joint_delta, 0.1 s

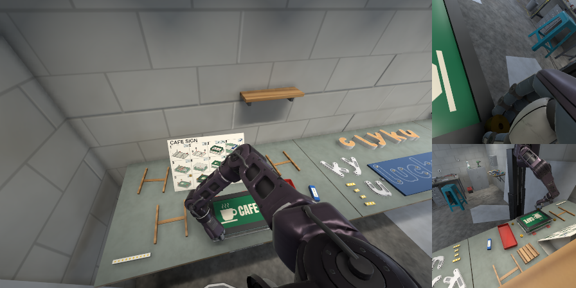R joints 70 22 -130 83 -78 69 36, 325 -149 895, 0 0 -100, -92 -38 0, 18, tips 15 23 104, 20 53 105, 5 54 105, -8 34 49, -18 34 44. Torso joints 879. Base. Head -28 42. Camera 126 -43 1607, 66 -34 -67, -47 -89 0

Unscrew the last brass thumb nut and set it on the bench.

R520437440558378533412485t497514496i499494498m500494497r500501499l500501499 B500500500
